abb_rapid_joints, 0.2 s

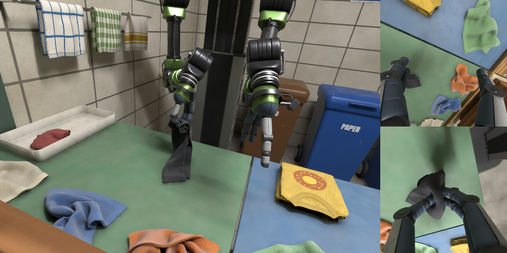R joints -41 1 118 -34 -95 -132, 422 -5 937, 0 -1 -100, -95 31 0, 5, tips 0 -20 144, 12 2 146, -12 2 146. L joints 2 16 111 -14 -81 -165, 614 270 1012, 13 5 -99, 93 34 14, 126, tips 0 75 145, 12 -74 147, -12 -74 147. Torso joints 656. Base. Camera 1111 264 1273, -86 -29 -43, -36 93 8
T_ROB_R: MoveAbsJ [-41.2,1.1,118.5,-33.9,-95.2,-131.7], vmax, fine, tool0;
T_ROB_R: g_MoveTo 5.0;
T_ROB_R: Set_thumb [0.0,-19.9,144.1];
T_ROB_R: Set_index [11.5,1.9,146.3];
T_ROB_R: Set_middle [-11.5,2.4,145.9];
T_ROB_L: MoveAbsJ [1.7,16.2,110.7,-14.0,-80.7,-165.2], vmax, fine, tool0;
T_ROB_L: g_MoveTo 126.1;
T_ROB_L: Set_thumb [0.0,75.2,145.4];
T_ROB_L: Set_index [11.5,-74.1,146.5];
T_ROB_L: Set_middle [-11.5,-74.1,146.5];
Set_torso [656.3];
Set_base [0.0,0.0,0.0];

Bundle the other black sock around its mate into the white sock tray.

T_ROB_R: MoveAbsJ [-41.6,0.5,118.6,-34.0,-94.9,-131.2], vmax, fine, tool0;
T_ROB_R: g_MoveTo 0.0;
T_ROB_R: Set_thumb [0.0,-11.1,141.2];
T_ROB_R: Set_index [11.5,-6.1,142.6];
T_ROB_R: Set_middle [-11.5,-3.6,142.7];
Set_base [0.1,0.0,0.0];
